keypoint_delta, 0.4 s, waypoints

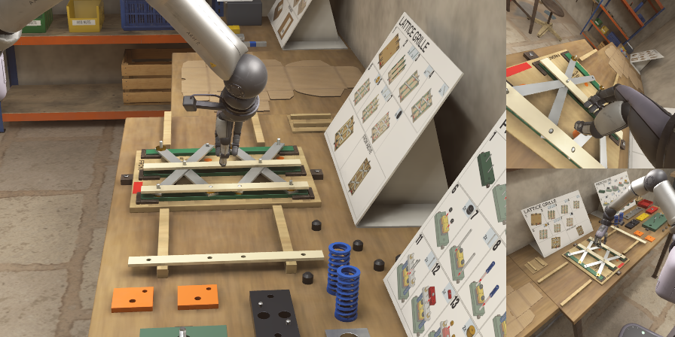R -49 552 1329, -11 99 -1, -9 0 100, 28, tips 13 19 105, 18 59 106, 4 60 106, -10 61 103. Base. Camera 628, 0 40 92, 100 -1 0

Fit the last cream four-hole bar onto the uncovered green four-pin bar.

R508498335499500504503501495t500500500i500500500m500500500r500499500 B500500500
